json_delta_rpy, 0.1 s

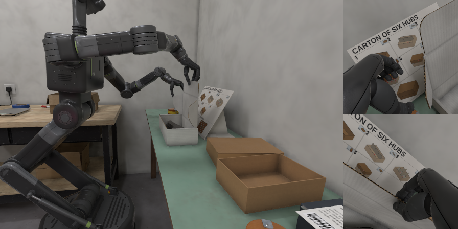R 580 40 298, 0 0 -100, 99 13 0, 0, tips 15 38 124, 21 49 125, 5 50 124, -12 50 122, -28 50 109. L 538 270 207, 18 -35 -92, -96 12 -23, 61, tips 15 -9 124, 21 -85 125, 4 -85 125, -13 -85 122, -27 -87 109. Base. Camera 416 -982 343, 6 98 -21, 100 -5 2

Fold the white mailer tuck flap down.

{"left": {"position": {"x": 0.9, "y": 0.0, "z": 0.3}, "rotation": {"roll": -0.3, "pitch": -0.4, "yaw": 0.0}, "grip": 0.63}}
